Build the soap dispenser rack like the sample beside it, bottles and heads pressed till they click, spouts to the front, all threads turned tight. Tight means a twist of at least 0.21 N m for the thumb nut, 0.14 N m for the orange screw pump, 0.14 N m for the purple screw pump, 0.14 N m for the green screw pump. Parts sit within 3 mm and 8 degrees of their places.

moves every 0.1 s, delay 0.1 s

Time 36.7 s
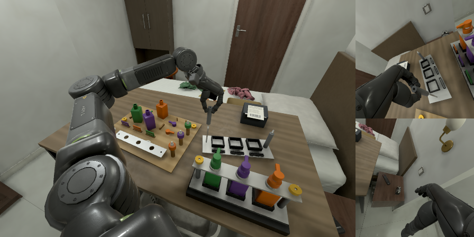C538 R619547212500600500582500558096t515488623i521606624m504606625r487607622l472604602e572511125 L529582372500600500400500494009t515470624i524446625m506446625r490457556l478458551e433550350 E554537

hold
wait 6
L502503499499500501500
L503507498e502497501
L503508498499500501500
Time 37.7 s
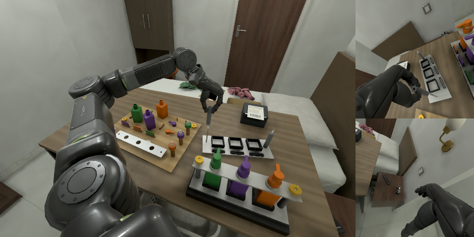C538 R619547212500600500582500558096t515488623i521606624m504606625r487607622l472604602e572511125 L530583372500600499400500494009t515470624i524446625m506446625r490457556l478458551e434550350 E554537

L501507499
L500507500t500489497i498508497m500503499
L500506500
hold
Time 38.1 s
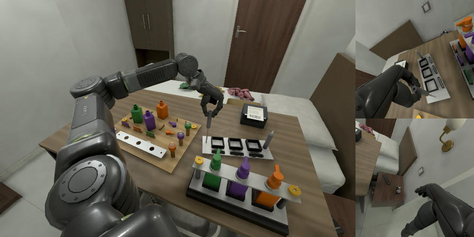C538 R619548213500600500582500558096t515488623i521606624m504606625r487607622l472604602e572512125 L530587372499600499400499494009t514470624i523446625m506446625r490457556l478458551e434551351 E554537

hold
hold
L501508500
L501517500
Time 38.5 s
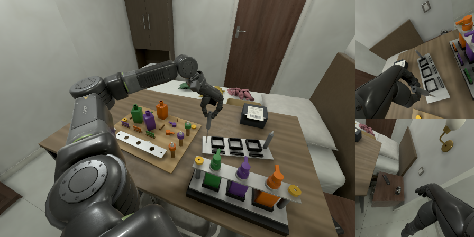C538 R619548213500600500582500558096t515488623i521606624m504606625r487607622l472604602e572512125 L530588371499600499400499494009t514470624i523446625m506445625r490457556l478458551e434551350 E554537

L501526500
L500530500
L500533500
L500533500
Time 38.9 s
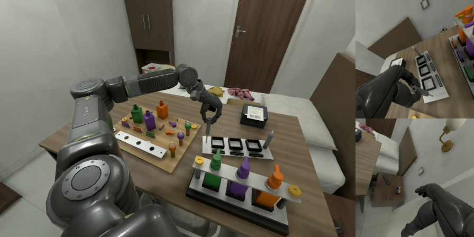C538 R619548213500600500582500558096t515488623i521606624m504606625r487607622l472604602e572512125 L530597371499600499400499494009t514470624i523446625m506445625r490457556l478458551e433552350 E554537

L501529500
L501523500
L501515500
L501508500
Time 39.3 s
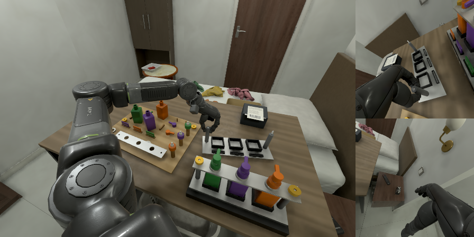C538 R619548213500600500582500558096t515488623i521606624m504606625r487607622l472604602e572512125 L530610371499600498400499494009t514470624i523446625m506445625r490457556l478458551e433554350 E554537

L501503500
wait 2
Lt501495499i499504499m500502500
Lt500501500i500501500m500501500
Li500499500m500499500
Lt500501500i500498500m500498500
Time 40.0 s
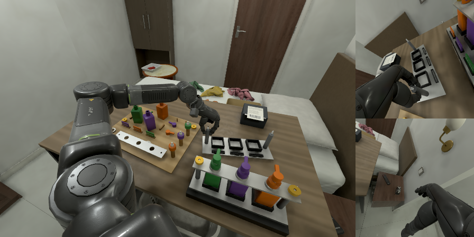C538 R619548213500600500582500558096t515488623i521606624m504606625r487607622l472604602e572512125 L530612372499600499400499494011t514472624i524445626m506446625r490457556l478458551e433554350 E554537

Lt500501500i500497500m500497500
Lt500502500i500497500m500497500
Lt500506500i500489500m500489500r500502504l500501503
Lt501504500r500501503
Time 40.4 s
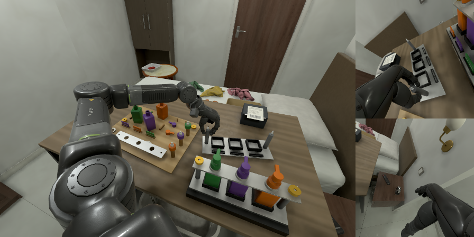C538 R619548213500600500582500558096t515488623i521606624m504606625r487607622l472604602e572512125 L530612371499600499400499494017t514473624i524442626m506442625r490457556l478458551e433554350 E554537

Lt501501500r500502507l501502506
Lt501497500l501501503
Lr500500504l500500503
Lr500500502l500500502
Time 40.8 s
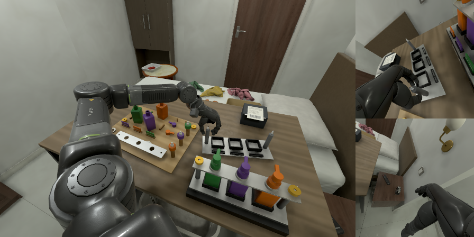C538 R619548213500600500582500558096t515488623i521606624m504606625r487607622l472604602e572512125 L530612371499600499400499494027t515475624i524433626m506433625r490459563l478460556e433554350 E554537

Lr500500502
hold
Lr500500501l501500501
L500498500
L500492500
L501484500l500501501
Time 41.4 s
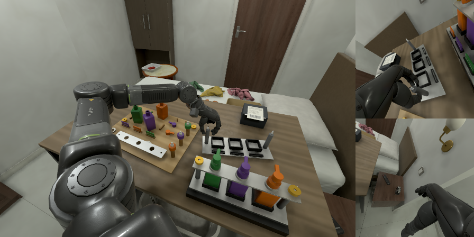C538 R619548213500600500582500558096t515488623i521606624m504606625r487607622l472604602e572512125 L530612371499600499400499494026t515474624i524433626m506433625r490459566l479460559e433554350 E554537

L501473500
L500464500
L500456500
L501453500
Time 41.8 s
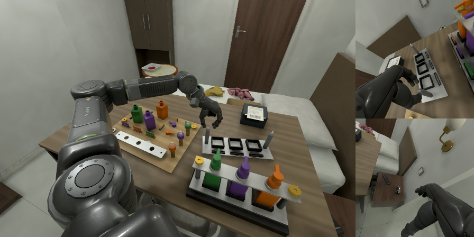C538 R619548213500600500582500558096t515488623i521606624m504606625r487607622l472604602e572512125 L530600371499600499400499494026t515474624i524433626m506433625r490459566l478461559e433553350 E554537

L501453500
L501458500
L501469500
L501479500
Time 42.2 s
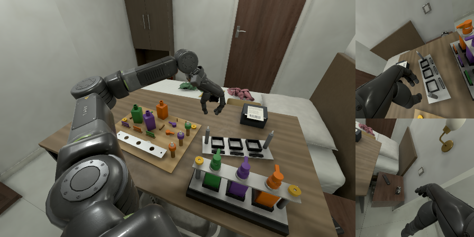C538 R619548213500600500582500558096t515488623i521606624m504606625r487607622l472604602e572512125 L530582372499600499400499494026t515474624i524433626m506433625r490459566l478461559e434551351 E554537

L500489500
hold
hold
hold
B496498505
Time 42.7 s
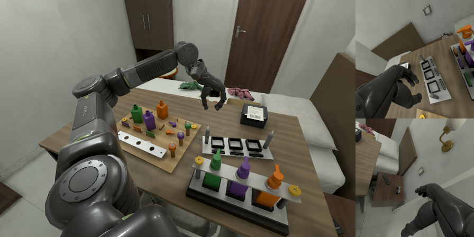C538 R619548213500600500582500558096t515488623i521606624m504606625r487607622l472604602e572512125 L530578371499600499400499494026t515474624i524433626m506433625r490459566l478461559e436550351 E554537

B485493518
B472487533
B464484542
B464484541
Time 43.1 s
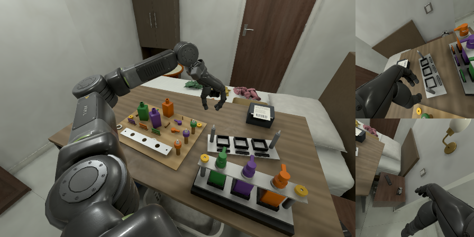C538 R619548212499600499582501558096t515488623i521606624m504606625r487607622l472604602e570512123 L530579371498600498400498494026t515474624i524433626m506433625r490459566l478461559e434550349 E554537

B475489529
hold
hold
hold
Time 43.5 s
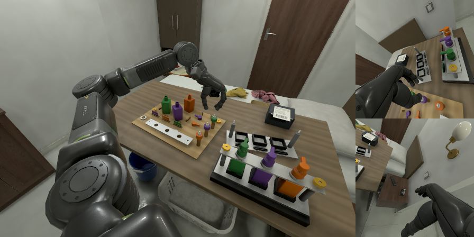C537 R620548213500600501582499558096t515488623i521606624m504606625r487607622l472604602e575512129 L531577373500600500400500494026t515474624i524433626m506433625r490459566l478461559e439551355 E554537

hold
hold
hold
hold
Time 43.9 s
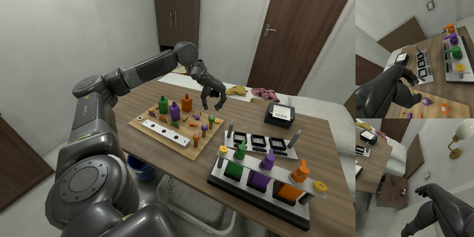C538 R619548212499600500582501558096t515488623i521606624m504606625r487607622l472604602e571512124 L530579371499600498400499494026t515474624i524433626m506433625r490459566l478461559e435550350 E554537

hold
hold
hold
hold
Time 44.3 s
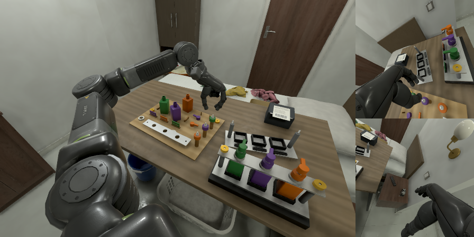C538 R619548213500600500582500558096t515488623i521606624m504606625r487607622l472604602e572512125 L530578371499600499400499494026t515474624i524433626m506433625r490459566l478461559e436551351 E554537

hold
hold
hold
L495499505500498500500t500497500i500504500m500503500
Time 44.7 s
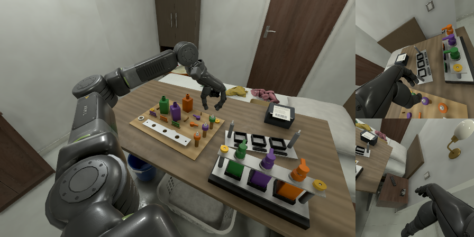C538 R619548213500600500582500558096t515488623i521606624m504606625r487607622l472604602e572512125 L530578371499600499400499494026t515474624i524433626m506433625r490459566l478461559e436550351 E554537

L487498511500496500500t500495500i500506500m500505500
L476499519500493500500t500498500i500503500m500502500
L468501525500490500500t500495499i500503499m500502499
L462504530500488500500t500498500i500501500m500502500
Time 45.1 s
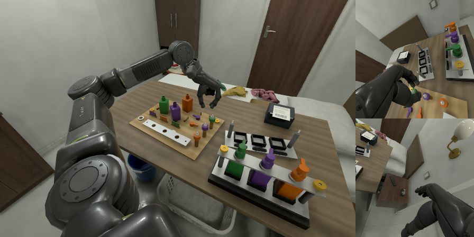C538 R619548213500600500582500558096t515488623i521606624m504606625r487607622l472604602e572512125 L525578376499600498401499489018t515470624i524437626m506436625r490459566l478461559e432551350 E554537

L459505533501487500500t500497499i500503499
L459506533501487500500t500494498i500504499m500503499r500500498l501499498
L459507533500486500500t500501500i500499500m500501500r500500501l501500500
L460509533500487500500
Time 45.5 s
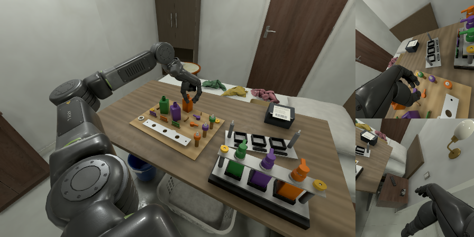C538 R619548213500600500582500558096t515488623i521606624m504606625r487607622l472604602e572512125 L509580389500600499404500471012t515466623i524440625m506439625r490459565l479461559e423551344 E554537

L459510533500487501500i500498501m500499501l500500501
L460511532501487501500t500501501
L460512532501486501500
L460513533501486500500
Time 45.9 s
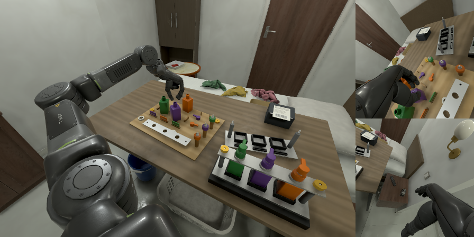C538 R619548213500600500582500558096t515488623i521606624m504606625r487607622l472604602e572512125 L492584402500600499411499454015t515468624i524438626m506438625r490459566l479461559e417551340 E554537

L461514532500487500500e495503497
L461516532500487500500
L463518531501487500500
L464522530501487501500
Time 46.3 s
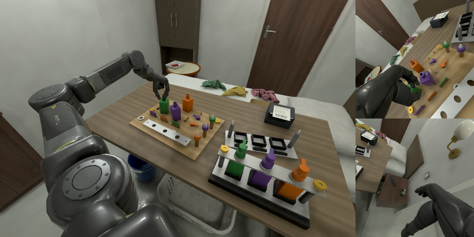C538 R619548213500600500582500558096t515488623i521606624m504606625r487607622l472604602e572512125 L475590416500600499422500438015t515468625i524439626m506438625r490459566l479461560e415551338 E554537

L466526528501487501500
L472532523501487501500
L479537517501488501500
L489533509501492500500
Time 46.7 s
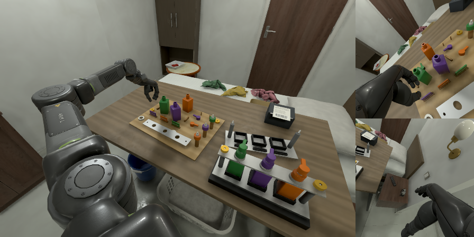C538 R619548213500600500582500558096t515488623i521606624m504606625r487607622l472604602e572512125 L461601427500600499435500424015t515468625i524439626m506438625r490459566l479461560e416551339 E554537

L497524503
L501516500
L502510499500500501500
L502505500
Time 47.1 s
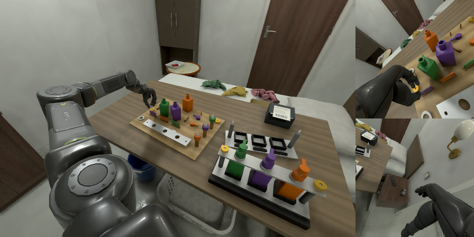C538 R619548212500600500582500558096t515488623i521606624m504606625r487607622l472604602e572512125 L457613430500600500440500420015t515468625i524439626m506438625r490459566l479461560e417552340 E554537

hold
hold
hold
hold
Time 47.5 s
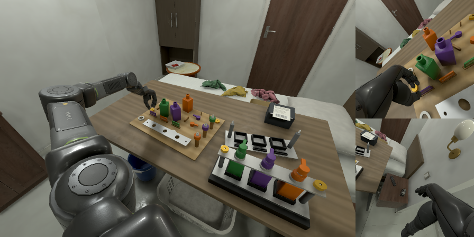C538 R619548213500600500582500558096t515488623i521606624m504606625r487607622l472604602e572512125 L458614430500600500440500420015t515468625i524439626m506438625r490459566l479461560e417552340 E554537

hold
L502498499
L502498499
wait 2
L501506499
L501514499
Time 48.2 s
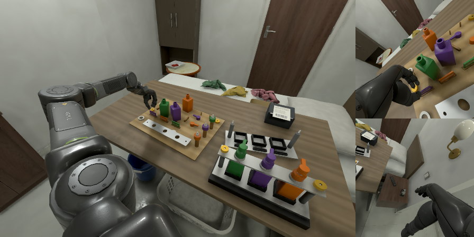C538 R619548213500600500582500558096t515488623i521606624m504606625r487607622l472604602e572512125 L458614430500600500440500420015t515468625i524439626m506438625r490459566l479461560e417552340 E554537

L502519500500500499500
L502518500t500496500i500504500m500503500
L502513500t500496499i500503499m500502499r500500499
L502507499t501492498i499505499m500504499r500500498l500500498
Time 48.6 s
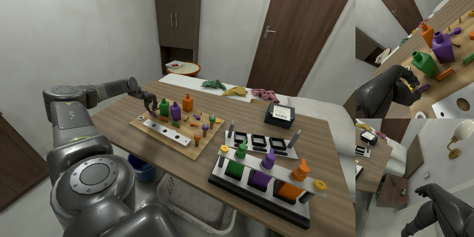C538 R619548213500600500582500558096t515488623i521606624m504606625r487607622l472604602e572512125 L458621430501600500440500420013t515467625i524439626m506439626r490459566l479461560e418552341 E554537

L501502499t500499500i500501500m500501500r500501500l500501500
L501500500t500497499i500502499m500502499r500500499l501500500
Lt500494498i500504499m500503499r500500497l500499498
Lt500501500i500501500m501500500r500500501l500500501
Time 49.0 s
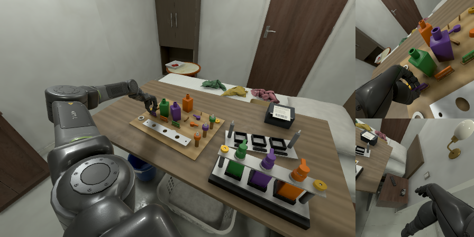C538 R619548212500600500582500558096t515488623i521606624m504606625r487607622l472604602e572512125 L458623430501600500440500420005t515463624i523443625m506442625r490460566l479461559e419552341 E554537

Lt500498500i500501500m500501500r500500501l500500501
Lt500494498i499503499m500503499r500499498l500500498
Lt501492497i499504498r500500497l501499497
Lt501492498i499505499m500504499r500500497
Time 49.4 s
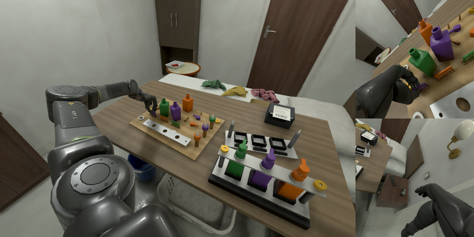C538 R619548213500600500582500558096t515488623i521606624m504606625r487607622l472604602e572512125 L458623430501600500440500420002t515460623i523444625m506443624r490459565l478461558e419552341 E554537

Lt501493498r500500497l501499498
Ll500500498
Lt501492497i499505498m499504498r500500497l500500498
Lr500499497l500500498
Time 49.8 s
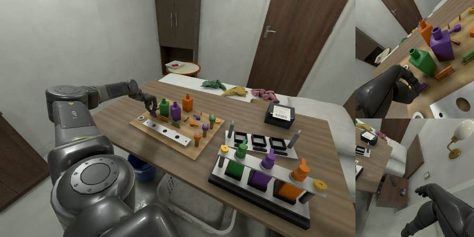C538 R619548213500600500582500558096t515488623i521606624m504606625r487607622l472604602e572512125 L458623430501600500440500420000t515460623i523445625m507444625r490459561l479460555e419552341 E554537

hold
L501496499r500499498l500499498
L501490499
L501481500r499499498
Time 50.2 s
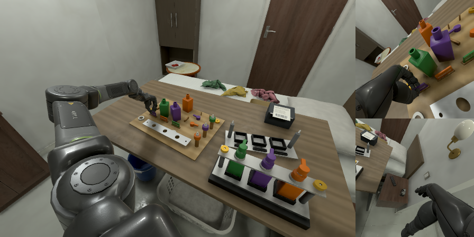C538 R619548213500600500582500558096t515488623i521606624m504606625r487607622l472604602e572512125 L458623430501600500440500420000t515460623i523445625m506445624r490458558l479460553e419552341 E554537

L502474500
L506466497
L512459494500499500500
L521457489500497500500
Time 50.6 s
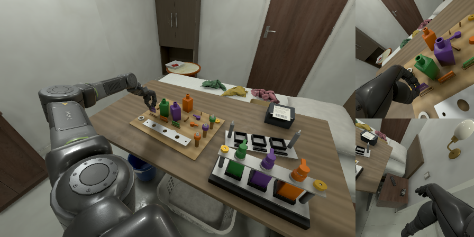C538 R619548212500600500582500558096t515488623i521606624m504606625r487607622l472604602e572512125 L458613429501600500440500420000t515460623i523445625m506445624r490458556l478459552e417551339 E554537

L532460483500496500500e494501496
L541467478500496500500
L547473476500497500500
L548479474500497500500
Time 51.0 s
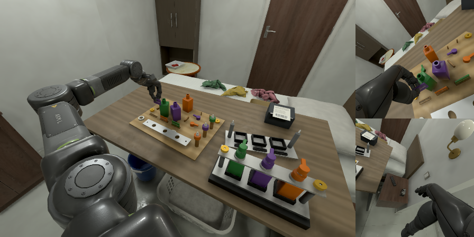C538 R619548212500600500582500558096t515488623i521606624m504606625r487607622l472604602e572512125 L470597423501600501444501417000t515460623i523445625m506445624r490458556l478459552e414551337 E554537

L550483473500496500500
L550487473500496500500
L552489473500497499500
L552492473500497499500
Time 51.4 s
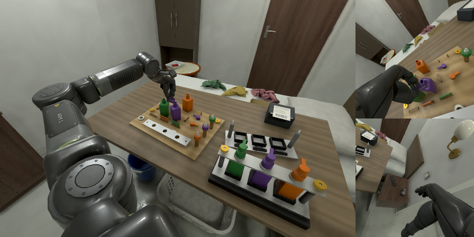C538 R619548213500600500582500558096t515488623i521606624m504606625r487607622l472604602e572512125 L489590412501600501448501414000t515460623i523445625m506445624r490458556l478459552e417551340 E554537

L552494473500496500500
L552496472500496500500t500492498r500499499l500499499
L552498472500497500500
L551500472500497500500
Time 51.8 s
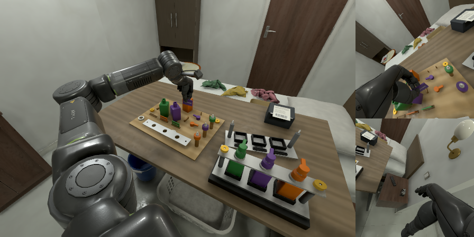C538 R619548213500600500582500558096t515488623i521606624m504606625r487607622l472604602e572512125 L510587401501600502453502412000t515460623i523445625m506445624r490457556l478459551e427552346 E554537

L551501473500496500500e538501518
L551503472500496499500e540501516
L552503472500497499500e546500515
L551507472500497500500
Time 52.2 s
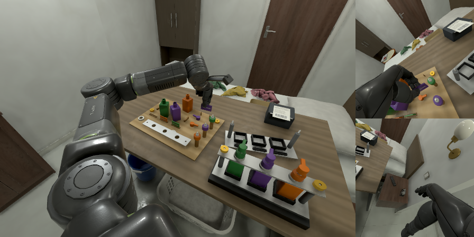C538 R619548213500600500582500558096t515488623i521606624m504606625r487607622l472604602e572512125 L530588389502600502457503410000t515460624i523445625m506445624r490457555l478458551e442553354 E554537

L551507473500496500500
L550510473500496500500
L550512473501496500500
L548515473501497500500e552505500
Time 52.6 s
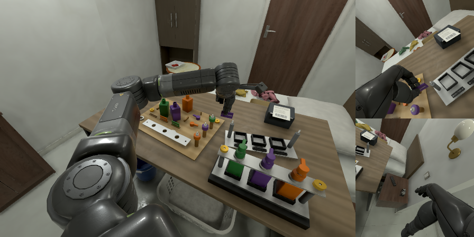C538 R619548213500600500582500558096t515488623i521606624m504606625r487607622l472604602e572512125 L551591378502600502462503407000t515460624i523445625m506445624r490457555l478458551e462554358 E554537

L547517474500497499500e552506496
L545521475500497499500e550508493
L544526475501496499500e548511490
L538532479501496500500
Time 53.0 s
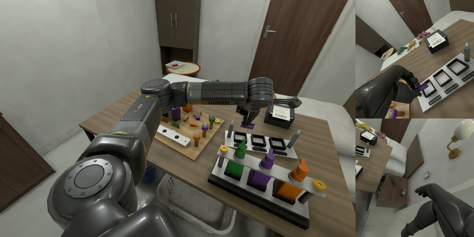C538 R619548213500600500582500558096t515488623i521606624m504606625r487607622l472604602e571512125 L571599367502600503467503406000t515460624i523445625m506445624r490457555l478458551e483557357 E554537

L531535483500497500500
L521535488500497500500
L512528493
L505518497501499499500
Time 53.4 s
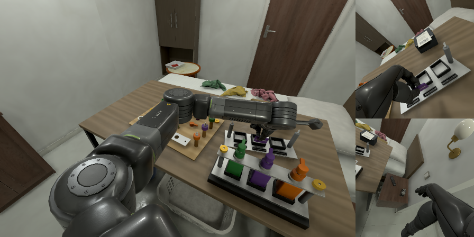C538 R619548213500600500582500558096t515488623i521606624m504606625r487607622l472604602e571512126 L584613360501600503472504404000t515460624i523445625m506445624r490457555l478458551e498564352 E554537

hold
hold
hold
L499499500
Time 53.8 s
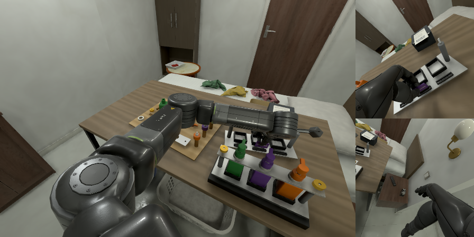C538 R619548213500600500582500558096t515488623i521606624m504606625r487607622l472604602e571512125 L586617359502600504472505404000t515460624i523445625m506445624r490457555l478458551e500566350 E554537

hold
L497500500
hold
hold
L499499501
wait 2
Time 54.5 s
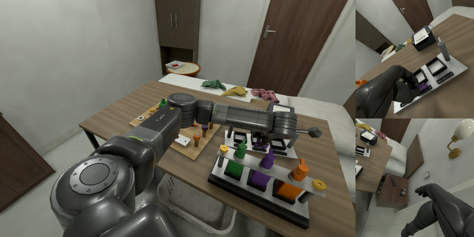C538 R619548213499600500582500558096t515488623i521606624m504606625r487607622l472604602e571512125 L585618359502600504472505404000t515460624i523445625m506445624r490457555l478458551e499567351 E554537

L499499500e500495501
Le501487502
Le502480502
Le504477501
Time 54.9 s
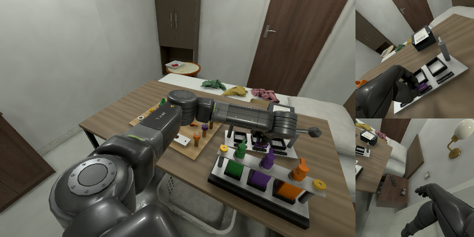C538 R619548213499600500582500558096t515488623i521606624m504606625r487607622l472604602e571512125 L585618359502600504472505404000t515460624i523445625m506445624r490457555l478458551e500564351 E554537

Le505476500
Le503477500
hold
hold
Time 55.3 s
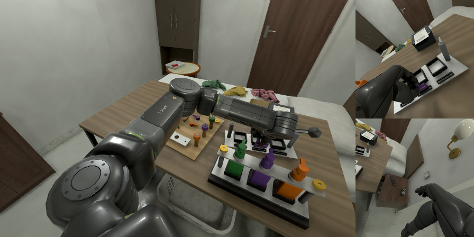C538 R619548213499600500582500558096t515488623i521606624m504606625r487607622l472604602e571512125 L585618359502600504472505404000t515460624i523445625m506445624r490457555l478458551e501555351 E554537

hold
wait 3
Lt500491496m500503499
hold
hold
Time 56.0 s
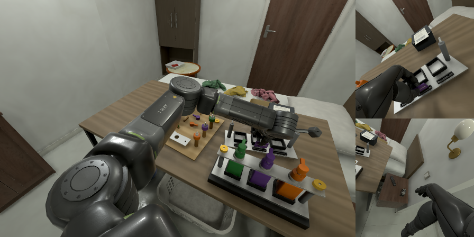C538 R619548213500600500582500558096t515488623i521606624m504606625r487607622l472604602e571512125 L585618359502600504472505404000t515460624i523445625m506444624r490457555l478458551e501554351 E554537

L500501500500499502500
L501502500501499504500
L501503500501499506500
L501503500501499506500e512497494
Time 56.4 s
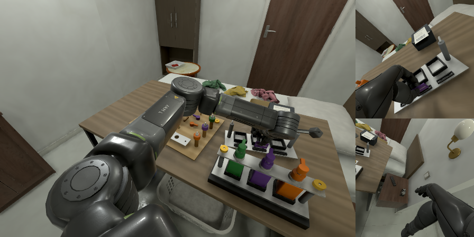C538 R619548213500600500582500558096t515488623i521606624m504606625r487607622l472604602e571512125 L585618359499600505473504404000t515460623i523445625m506444625r490457555l478458551e503554350 E554537

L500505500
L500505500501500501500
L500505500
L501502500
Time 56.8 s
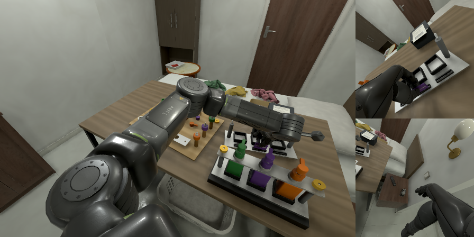C538 R619548213499600500582500558096t515488623i521606624m504606625r487607622l472604602e571512126 L585620359494600506474504404000t515460623i523445625m506444625r490457555l478458551e506554349 E554537

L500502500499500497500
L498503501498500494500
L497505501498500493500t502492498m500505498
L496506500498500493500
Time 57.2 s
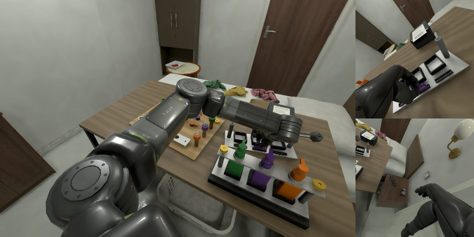C538 R619548213500600500582500558096t515488623i521606624m504606625r487607622l472604602e571512126 L586621359497600505474504404000t514459623i523445625m506444625r490457555l478458551e505555349 E554537

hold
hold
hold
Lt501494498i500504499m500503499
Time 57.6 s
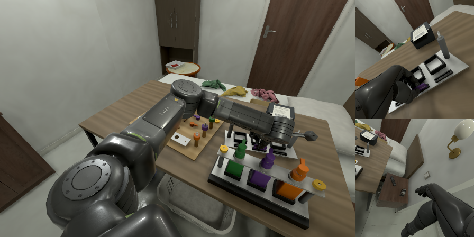C538 R619548213499600500582500558096t515488623i521606624m504606625r487607622l472604602e571512125 L585623359504600503474504403000t514459623i523445625m506444625r490457555l478458551e502556351 E554537

Lt500498499i500501499m500501499
Lt500501500i500499500m500499500
Lt500501500m500499500
Lt500502500i500498500m500498500
